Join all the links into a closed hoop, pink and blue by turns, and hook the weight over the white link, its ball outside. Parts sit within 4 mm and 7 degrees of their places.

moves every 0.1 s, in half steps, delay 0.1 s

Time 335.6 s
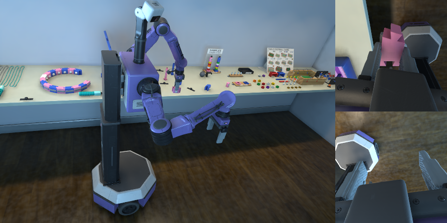C534 R580674463500600500533500406094e507647423 L540707638500600500510500400034e492586608

B423500500
B424500500
B424500500
B425500500
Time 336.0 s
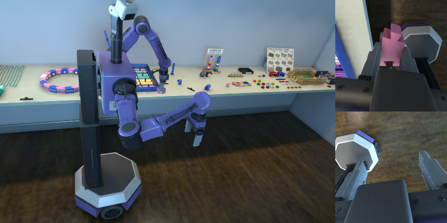C534 R549674452500600500533500406094e476647413 L509707627500600500510500400034e462586598

B426500500
B428500500
B429500500
B432500501
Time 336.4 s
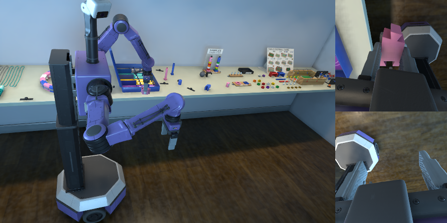C534 R520674442500600500533500406094e447647402 L480707617500600500510500400034e433586588

B435500501
B439500500
B443500500
B447500500
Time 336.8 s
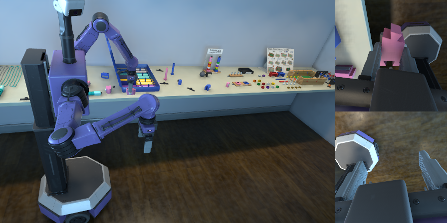C534 R494674433500600500533500406094e422647394 L454707608500600500510500401034e408586579

B451500500
B455500500
B460500500
B466500500
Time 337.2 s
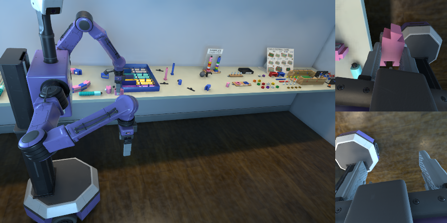C534 R475674427500600500533500406094e404647388 L435707602500600500510500401034e390586573

B472500500
B477500500
B483500500
B489500500
